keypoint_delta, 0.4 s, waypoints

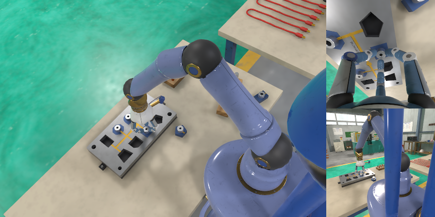R -175 1052 594, 1 100 -2, 5 -2 -100, 23, tips 0 -19 144, 17 10 145, -18 11 145. Base. Camera 1965, -9 84 54, 99 10 0

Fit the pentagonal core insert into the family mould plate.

R559481502498501535501500466t500481502i515509501m486508501 B500500500
